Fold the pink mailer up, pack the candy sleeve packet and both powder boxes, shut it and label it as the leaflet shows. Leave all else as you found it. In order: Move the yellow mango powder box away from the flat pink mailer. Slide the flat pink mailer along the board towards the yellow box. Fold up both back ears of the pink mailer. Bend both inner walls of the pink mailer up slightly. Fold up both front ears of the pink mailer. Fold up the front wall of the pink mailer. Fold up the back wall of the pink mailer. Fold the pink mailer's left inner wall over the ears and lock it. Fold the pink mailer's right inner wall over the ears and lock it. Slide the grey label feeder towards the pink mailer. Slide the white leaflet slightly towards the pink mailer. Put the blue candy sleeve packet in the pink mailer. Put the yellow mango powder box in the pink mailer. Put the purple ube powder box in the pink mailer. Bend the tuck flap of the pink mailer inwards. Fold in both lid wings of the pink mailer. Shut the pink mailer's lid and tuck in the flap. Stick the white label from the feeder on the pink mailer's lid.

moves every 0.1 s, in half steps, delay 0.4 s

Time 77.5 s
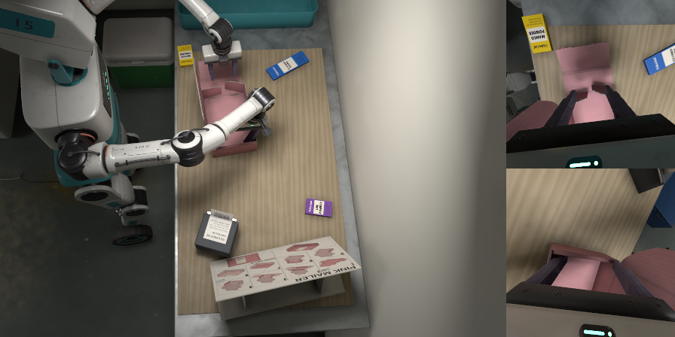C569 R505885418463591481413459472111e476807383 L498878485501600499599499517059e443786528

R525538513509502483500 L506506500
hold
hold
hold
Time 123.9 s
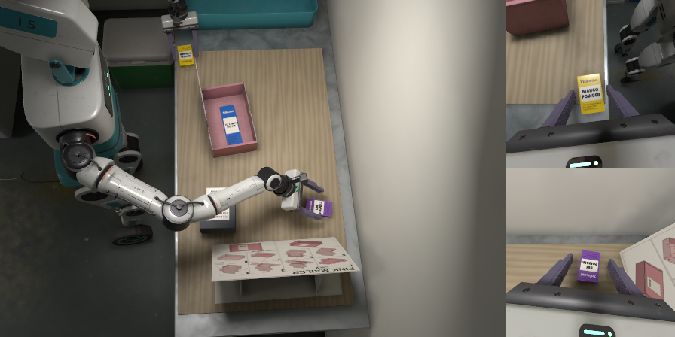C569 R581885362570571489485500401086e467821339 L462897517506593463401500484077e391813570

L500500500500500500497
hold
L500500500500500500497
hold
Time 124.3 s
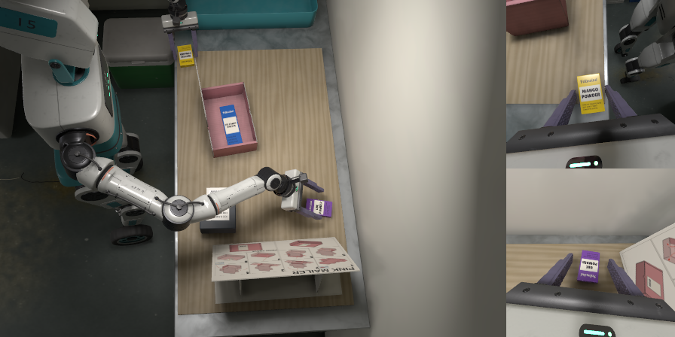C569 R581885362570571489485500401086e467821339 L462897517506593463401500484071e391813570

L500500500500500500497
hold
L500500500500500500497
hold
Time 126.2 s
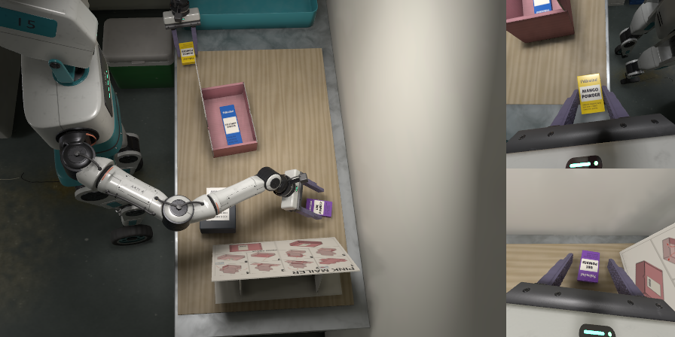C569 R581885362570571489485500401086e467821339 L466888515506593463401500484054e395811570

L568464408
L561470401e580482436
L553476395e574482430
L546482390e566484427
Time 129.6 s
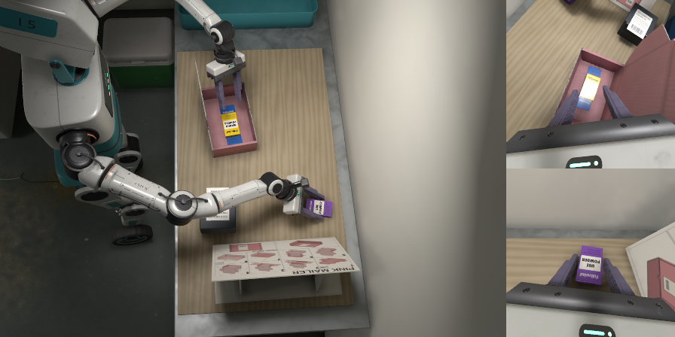C569 R584896362570571489485500401064e469827344 L505864450509589455426476437060e445799530

L492476542486448532497e469484534
L491478543486448532500
L488480543486450532497
L487480545484450533500
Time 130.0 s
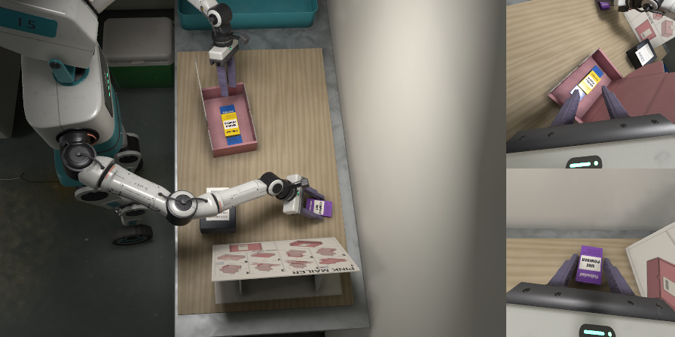C569 R584896362570571489485500401064e469826344 L504858459509585449464455419054e439798539

L487480545484452533497
L485482543484452536500
L482482543484452536500
L481482544484454536500
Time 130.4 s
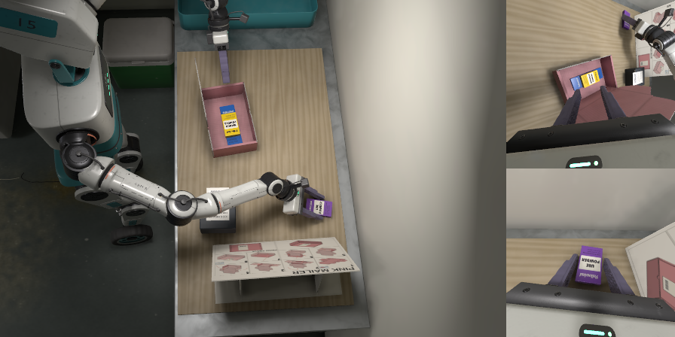C569 R584896362570571489485500401064e469827344 L501853468511581443509442419048e432795547

L481482544484454539500
L481482544484454539500
L481482542484456539500
L480480540482456540500
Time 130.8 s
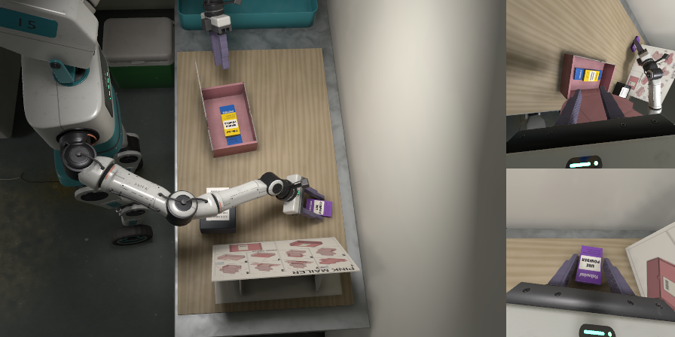C569 R584896362570571489485500401064e469827344 L498849478512577437552441438045e424795554

L478480541484456542500
L475480541484458542500e464492517
L477478540484460542500
L477478540482460543500
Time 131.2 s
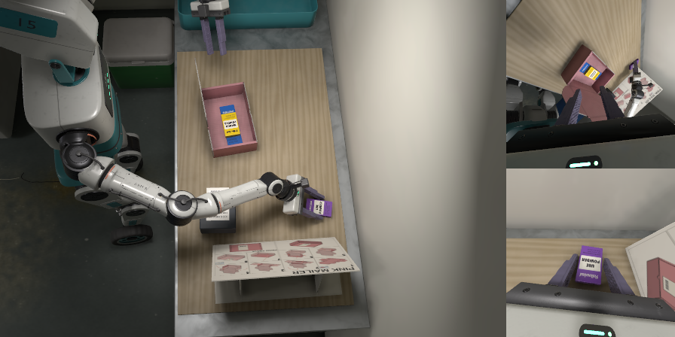C569 R584896362570571489485500401064e469827344 L494845487513572432584455469045e415795560

L477480537484462542500
L486488523489478526500
L495496507497494508500
hold
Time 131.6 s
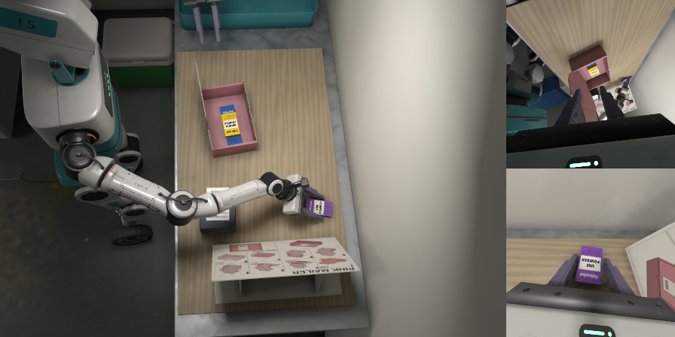C569 R584896362570571489485500401064e469826344 L488840496514567427598483503045e407794564

hold
R500500500500500500497
L500500500500500500500
hold
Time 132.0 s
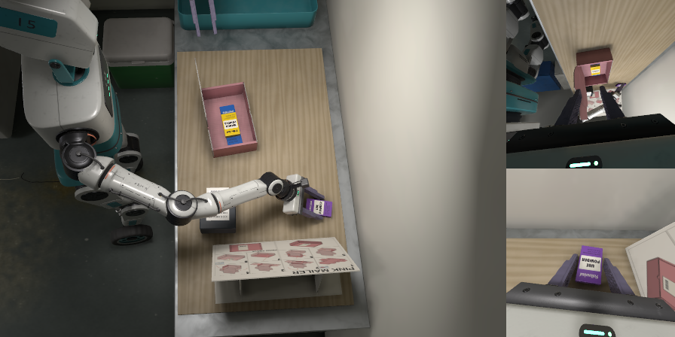C569 R584896362570571489485500401064e469826344 L486838500514564425598499518045e402795566

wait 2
R500500500500500500497
hold
R500500500500500500497
hold
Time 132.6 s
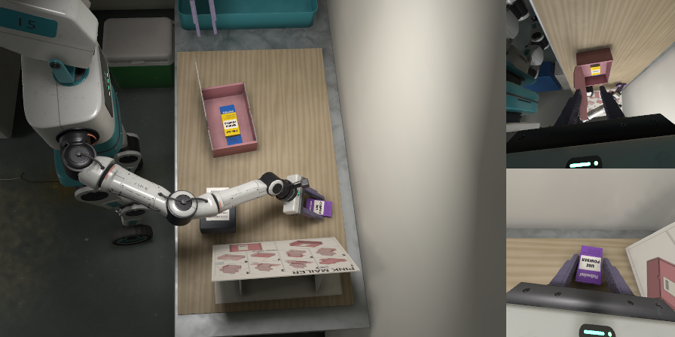C569 R584896362570571489485500401061e469827344 L486838500514564425598499518045e402795566

R500500500500500500497
hold
hold
hold
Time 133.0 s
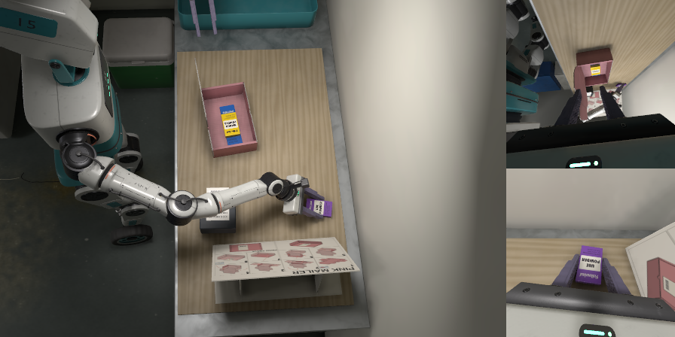C569 R584896362570571489485500401055e469827344 L486838500514564425598499518045e402795566

hold
R498476504500498500500
R492452512500492500500
R472438544500472500500
R448442574500452500500
R436446590500442500500
R432452594501440501500
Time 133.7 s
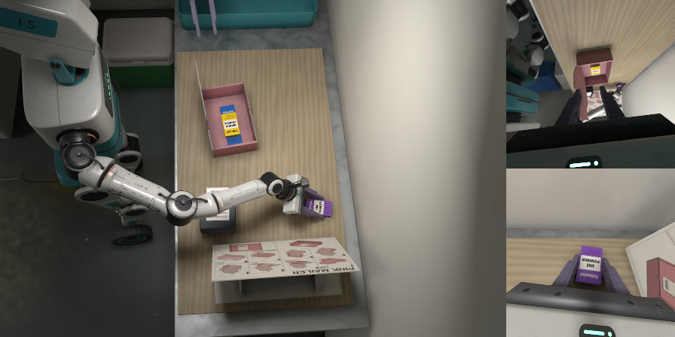C569 R584894362570571490485500401054e469826343 L486838500514564425598499518045e402795566

R429458600501440501500e476476465
R426460600500440500500e483478475
R421466601500440500500
R419472601501440501500
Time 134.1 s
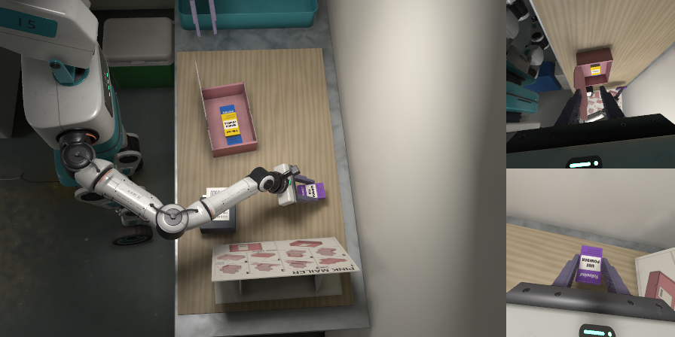C569 R574881376570570511516499401054e463820331 L486838500514564425598499518045e402795566

R417476599501440501500
R416482598501440501500
R410488598501440501500
R408494595501442501500
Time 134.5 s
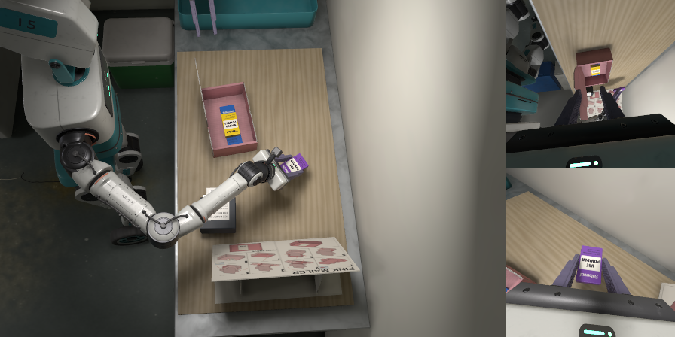C569 R558873397559571539557499418054e459815325 L486838500514564425598499518045e402795566

R408500592500442500500
R407506588500444500500
R405514583500444500500
R404524576501446501500e524518541
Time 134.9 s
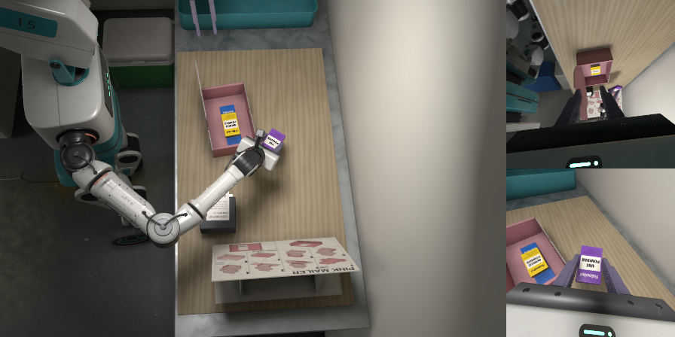C569 R539869418535571561587500450054e459817326 L486838500514564425598499518045e402795566

R416532562501454501500
R434540546500464500500 L500500500
R463556525500480500500
R488568508500494500500
